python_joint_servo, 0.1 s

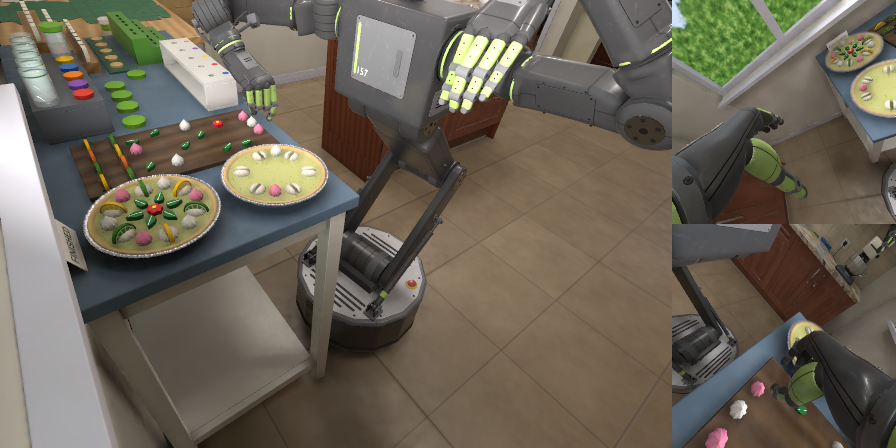R joints 77 65 -69 124 116 -72 -42, 325 -159 935, -1 2 -100, -15 99 3, 20, tips 15 23 125, 15 71 125, 7 43 74, -10 40 66, -21 39 60. L joints 112 77 -51 128 103 -112 53, 297 307 1147, 0 0 -100, -100 0 0, 96, tips 15 12 123, 21 -106 124, 4 -106 125, -13 -107 122, -28 -104 102. Torso joints 342. Base. Camera 814 513 1339, -57 -47 -68, -69 72 8
right.servo_j([1.352, 1.132, -1.213, 2.161, 2.032, -1.250, -0.741])
right.gripper.move(0.020)
right.move_thumb(0.015, 0.023, 0.125)
right.move_index(0.015, 0.071, 0.125)
right.move_middle(0.007, 0.043, 0.074)
right.move_ring(-0.010, 0.040, 0.066)
right.move_little(-0.021, 0.039, 0.060)
left.servo_j([1.958, 1.345, -0.883, 2.237, 1.805, -1.946, 0.918])
left.gripper.move(0.096)
left.move_thumb(0.015, 0.012, 0.123)
left.move_index(0.021, -0.106, 0.124)
left.move_middle(0.004, -0.106, 0.125)
left.move_ring(-0.013, -0.107, 0.122)
left.move_little(-0.028, -0.104, 0.102)
torso.move(0.342)
base.move(0.000, 0.000, 0.000)

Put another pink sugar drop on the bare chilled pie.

right.servo_j([1.313, 1.140, -1.207, 2.111, 2.099, -1.359, -0.967])
right.move_thumb(0.015, 0.022, 0.125)
right.move_middle(0.007, 0.044, 0.073)
right.move_ring(-0.010, 0.040, 0.065)
right.move_little(-0.021, 0.039, 0.059)
left.servo_j([1.961, 1.340, -0.882, 2.232, 1.805, -1.952, 0.918])
torso.move(0.340)
